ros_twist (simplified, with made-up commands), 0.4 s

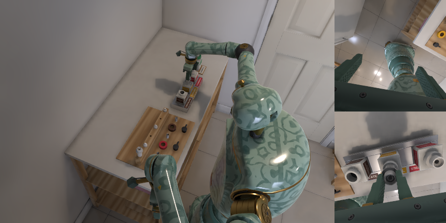R 320 -650 156, 1 1 -100, -25 -97 -1, 23. L 350 218 408, 0 0 -100, 0 -100 0, 110. Base. Camera 300 562 1292, 7 -63 -77, -99 -15 3

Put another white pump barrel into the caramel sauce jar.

right_twist: {linear: {x: -0.001, y: 0.001, z: -0.056}, angular: {x: 0.00, y: 0.00, z: 0.00}}
right_gripper: {position: 0.018}
left_twist: {linear: {x: 0.000, y: 0.000, z: 0.000}, angular: {x: 0.00, y: 0.00, z: 0.00}}
left_gripper: {position: 0.110}
cmd_vel: {linear: {x: 0.000, y: 0.000}, angular: {z: 0.000}}
